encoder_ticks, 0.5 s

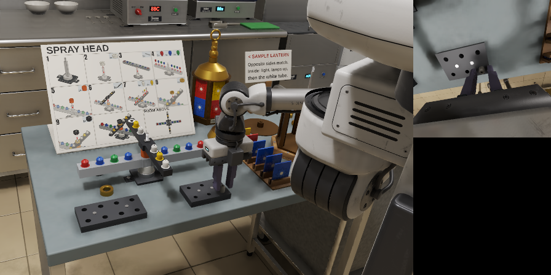R joints 94 92 -97 131 -92 83 59, 556 -171 38, 0 1 -100, -37 -93 -1, 25. Torso joints 635. Base. Camera 76 507 590, 56 -69 -46, -75 -66 9
3117,3097,945,3541,996,2994,2716,25,635,0,0,2048

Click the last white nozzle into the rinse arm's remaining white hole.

3115,3093,934,3539,984,2988,2718,0,635,0,0,2048
